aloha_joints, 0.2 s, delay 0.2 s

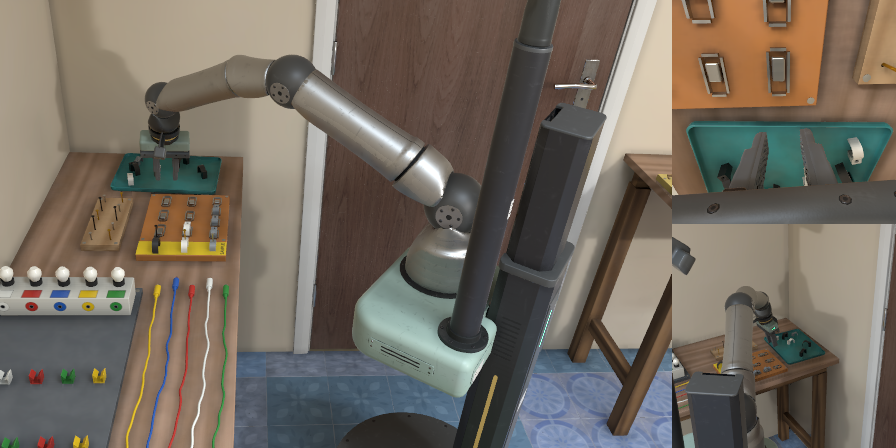R joints -10 59 -13 59 0 52 -126, 759 13 66, 19 -18 -97, 75 66 2, 30. Torso joints 457. Base. Camera -283 1067 866, 40 -75 -53, -85 -52 8
[-0.183, 1.028, -0.222, 1.035, -0.005, 0.916, -2.207, 0.27, 0.457, 0.000, 0.000, 0.000]

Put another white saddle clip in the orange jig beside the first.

[-0.200, 1.184, -0.345, 0.809, -0.127, 0.842, -2.133, 0.27, 0.457, 0.000, 0.000, 0.000]
